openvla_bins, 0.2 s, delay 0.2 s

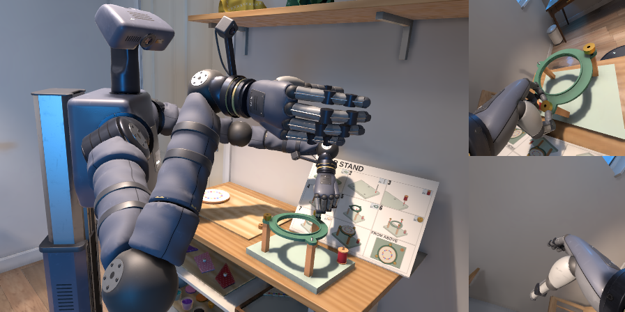R 151 -77 476, 100 5 -2, -3 33 -94, 96, tips 15 -12 123, 21 106 124, 4 106 125, -13 107 122, -28 104 102. L 265 191 1124, -4 96 26, 18 -25 95, 10, tips 18 -29 107, 18 -64 108, 7 -45 63, -10 -42 56, -22 -42 51. Base. Camera 600, 4 -96 -26

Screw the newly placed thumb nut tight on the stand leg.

128 128 128 128 128 128 255 128 128 128 128 128 128 128 128 128 128 128 128 128 128 128 128 128 129 131 68 110 53 127 131 127 127 124 127 128 129 129 128 129 130 128 129 129 128 128 128
